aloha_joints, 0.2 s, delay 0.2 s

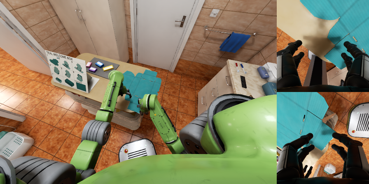R joints -18 -51 59 106 138 116 -18, 376 -113 943, 33 5 -94, -94 7 -33, 49, tips 18 -33 147, 18 33 147, -18 33 147, -18 -33 147. L joints -23 -8 77 33 45 -127 166, 497 22 935, 0 -1 -100, 15 -99 1, 110, tips 18 63 147, 18 -63 147, -18 -63 147, -18 63 147. Torso joints 769. Base. Head -14 57. Camera 100 -13 1602, 53 -13 -84, -24 -97 0
[-0.400, -0.146, 1.341, 0.580, 0.789, -2.210, 2.901, 0.87, 0.018, 0.063, 0.147, 0.018, -0.063, 0.147, -0.018, -0.063, 0.147, -0.018, 0.063, 0.147, -0.316, -0.894, 1.035, 1.851, 2.411, 2.027, -0.309, 0.39, 0.018, -0.033, 0.147, 0.018, 0.033, 0.147, -0.018, 0.033, 0.147, -0.018, -0.033, 0.147, 0.769, 0.000, 0.000, 0.000, -0.245, 0.993]

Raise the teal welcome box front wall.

[-0.400, -0.142, 1.338, 0.578, 0.789, -2.209, 2.901, 0.88, 0.018, 0.063, 0.147, 0.018, -0.063, 0.147, -0.018, -0.062, 0.147, -0.018, 0.063, 0.147, -0.313, -0.893, 1.035, 1.849, 2.413, 2.027, -0.312, 0.39, 0.018, -0.033, 0.147, 0.018, 0.033, 0.147, -0.018, 0.033, 0.147, -0.018, -0.033, 0.147, 0.769, 0.005, -0.060, 0.082, -0.244, 0.993]
